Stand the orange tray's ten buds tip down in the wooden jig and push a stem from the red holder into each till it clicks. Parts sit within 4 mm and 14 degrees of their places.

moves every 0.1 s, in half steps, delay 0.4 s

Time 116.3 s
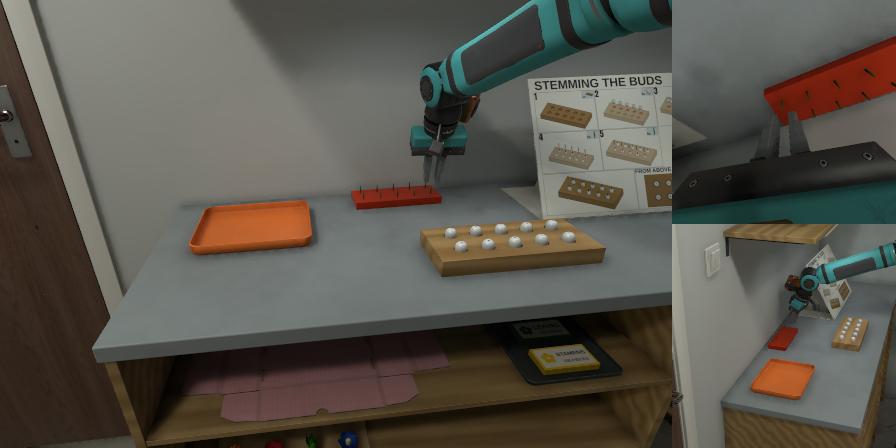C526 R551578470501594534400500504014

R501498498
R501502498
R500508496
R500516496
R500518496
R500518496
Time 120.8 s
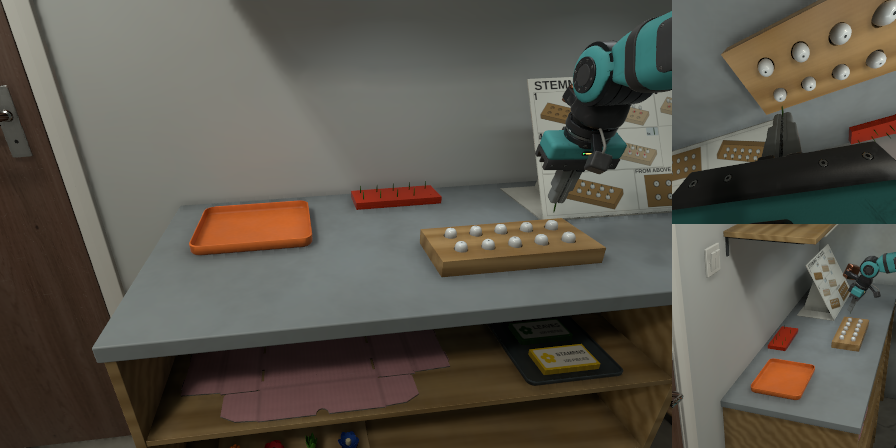C526 R595571416501594535400500504001

R501518498
R500514500
R500510500
R498510499
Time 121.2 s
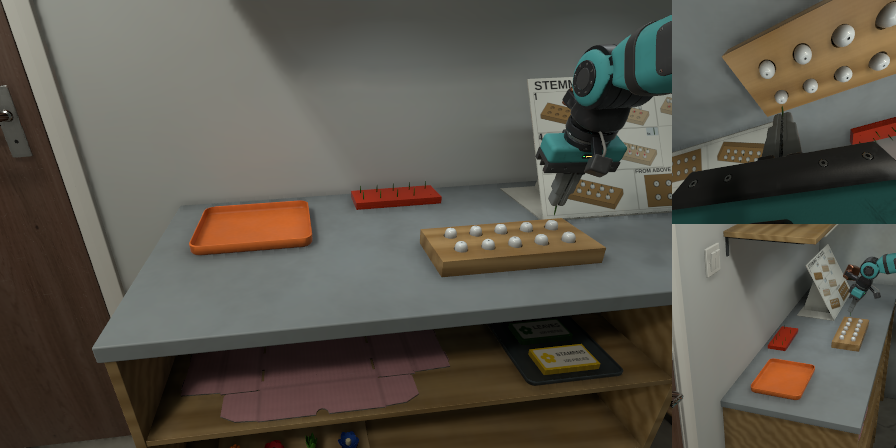C526 R595572416501594534400500504001

R499512497
R499514497
R499512497
R499512497
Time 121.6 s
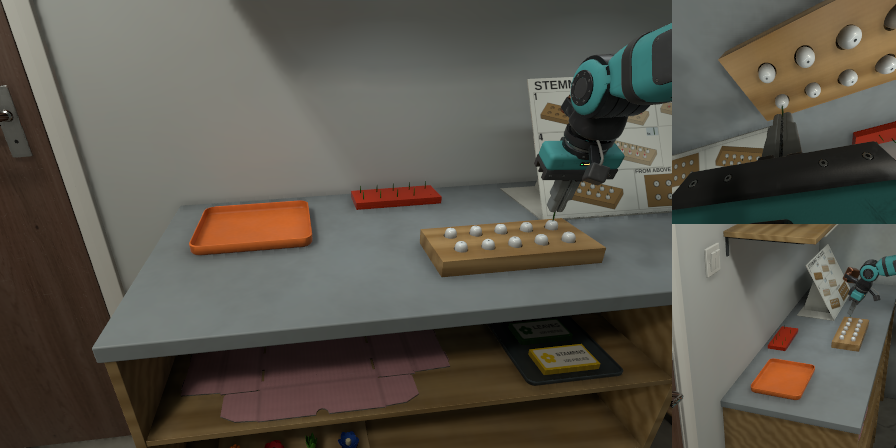C526 R595575416501594534400500504001

R501510498
R501510498
R500508500
R499506497
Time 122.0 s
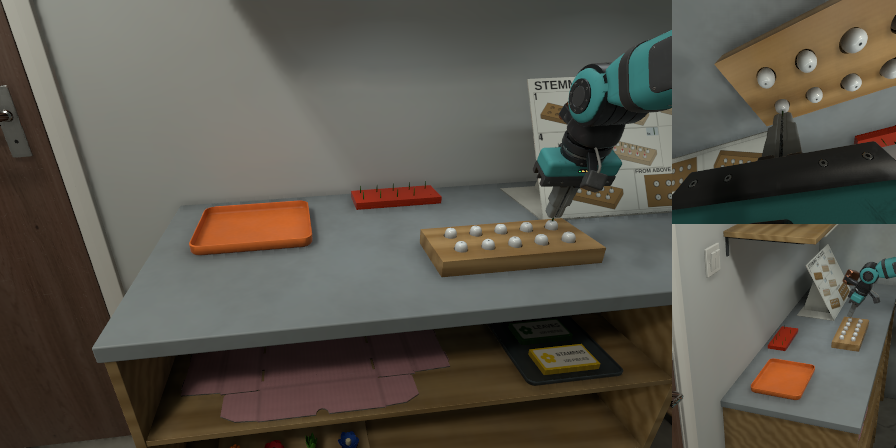C526 R595578416501594534400500504001

hold
hold
R501498498
R501494498
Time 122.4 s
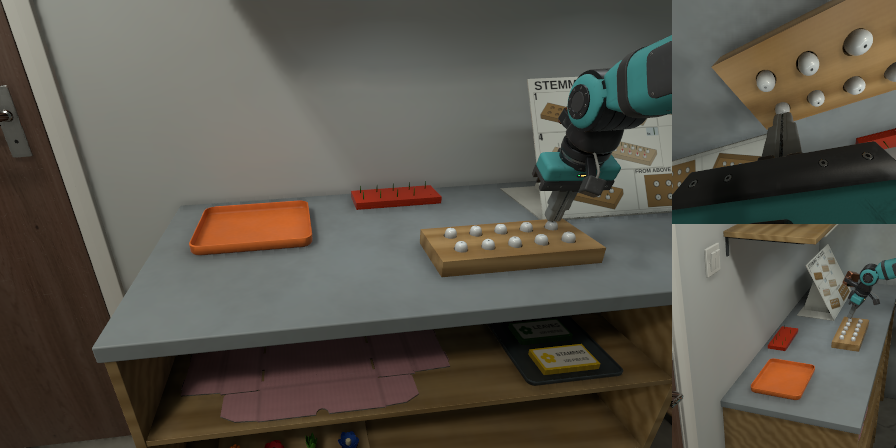C526 R595579416501594535400500504001

R501490498
R499488497
R499488497
hold
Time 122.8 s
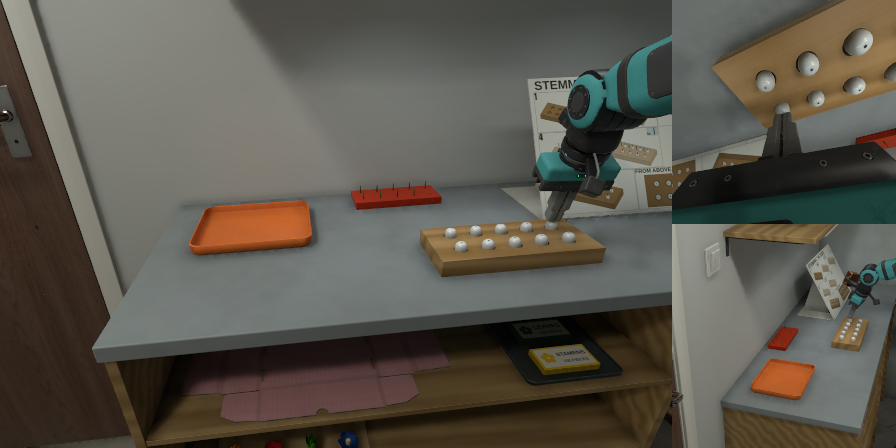C526 R595579416501594535400500504001

hold
hold
R501502498
R501506498
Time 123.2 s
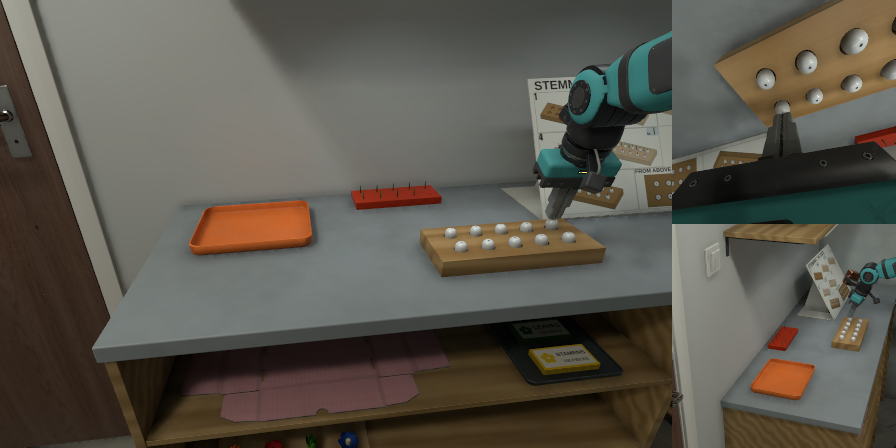C526 R595577416501594534400500504001

hold
R500502500500500500513
hold
hold
R499498497
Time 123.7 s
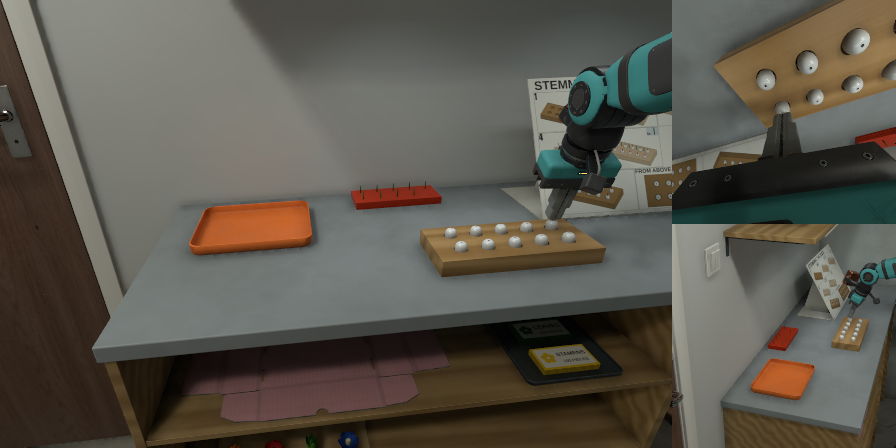C526 R595578416501594534400500504001

R499496497
R499486497
R498474499
R489456508
R475444523
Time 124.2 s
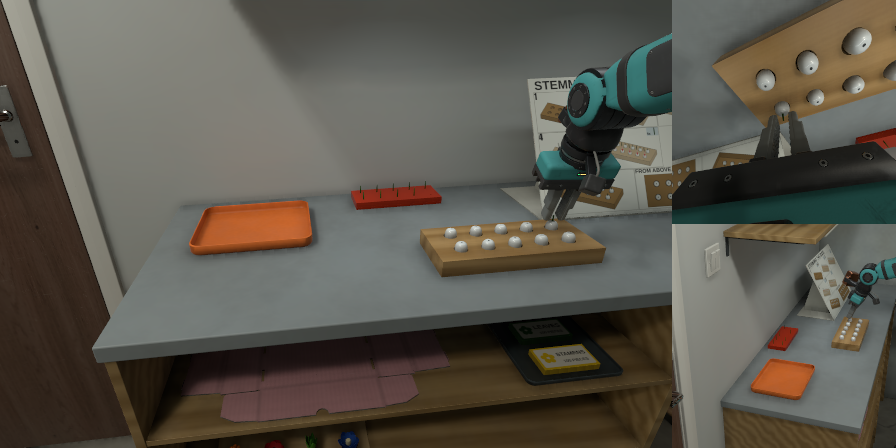C526 R595578416501594534400500504014

R449444549
R426454570
R409470587
R403482591
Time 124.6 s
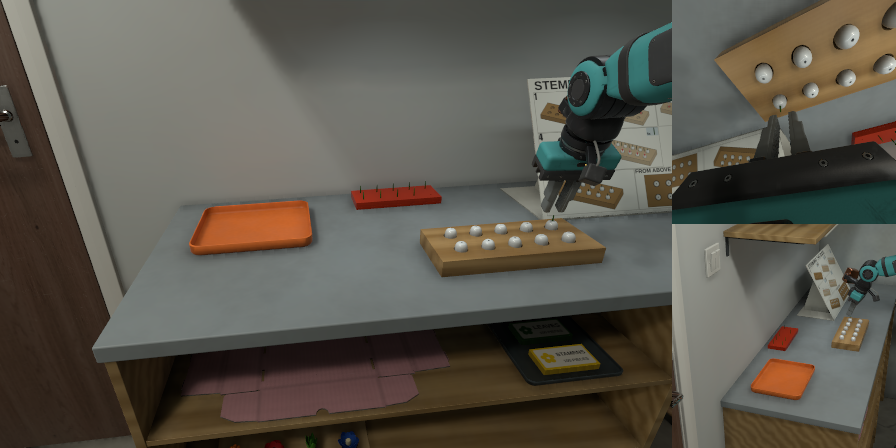C526 R594573417501594534400500504014

R402492593502502501500
R402500593
R401508593
R402514593
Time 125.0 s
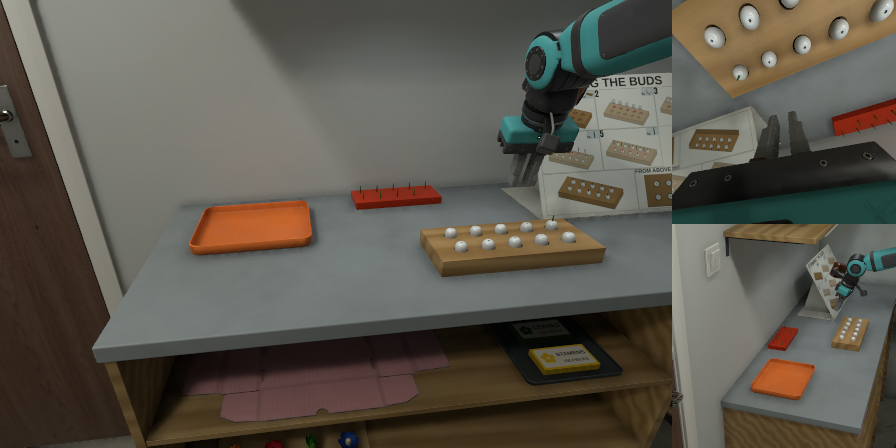C526 R580566430502594534400500504014

R403522592
R406528589
R415536580
R427542568
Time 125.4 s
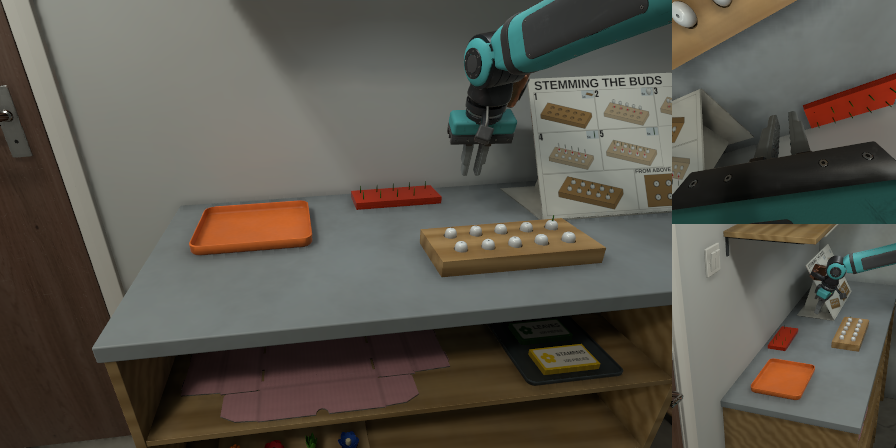C526 R563567448502594534400500505014

R450540545
R473534525
hold
R497506501
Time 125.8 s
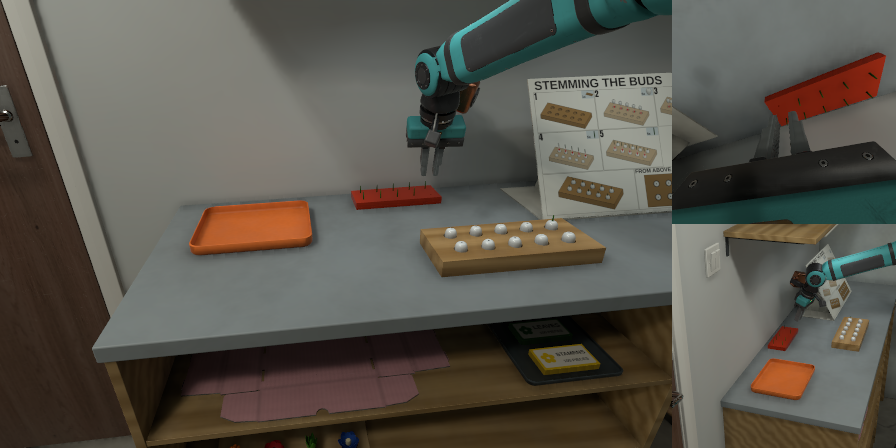C526 R546572464502594534400500505014

hold
hold
R501500498
R501504498
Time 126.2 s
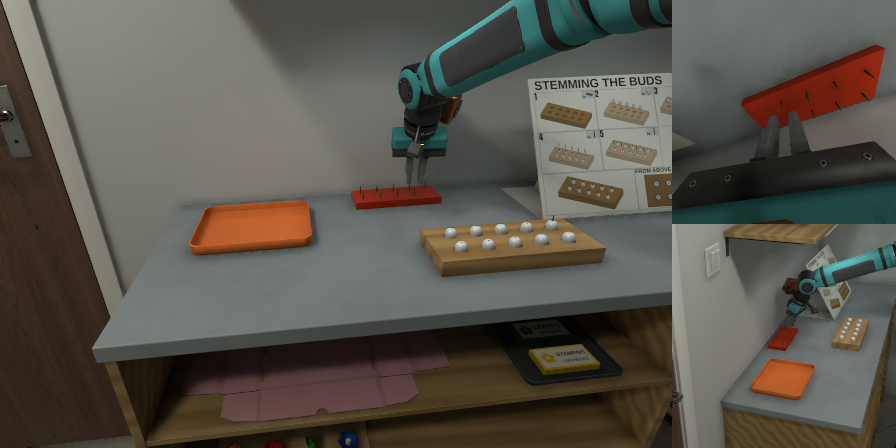C526 R541578469502594534400500505014

R501510498
R503516499
R503518499
R501518498
R501514498
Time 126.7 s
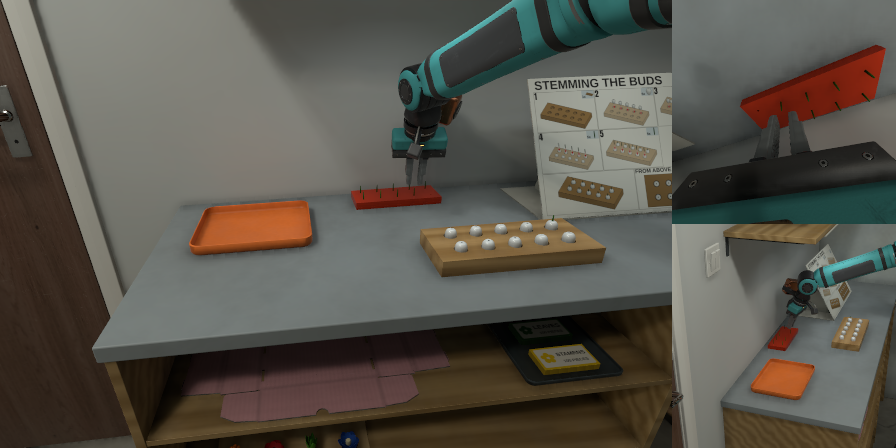C526 R541579469502594535400500505014

R501508498
R501502498
hold
R499498497500500500486
